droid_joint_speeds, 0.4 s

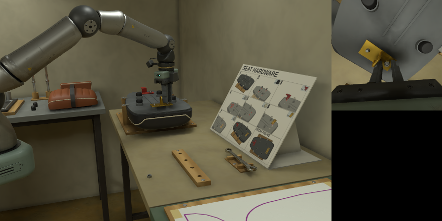R joints 28 51 28 64 -23 70 -101, 678 -157 135, 0 0 -100, 99 17 0, 20. Torso joints 509. Base. Camera -273 -1050 418, 70 67 -25, 68 -73 -4

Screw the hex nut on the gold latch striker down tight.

[0.04, 0.03, 0.09, 0.01, -0.08, 0.01, -0.47, 0.99, 0.000, 0.000, 0.000, 0.000]
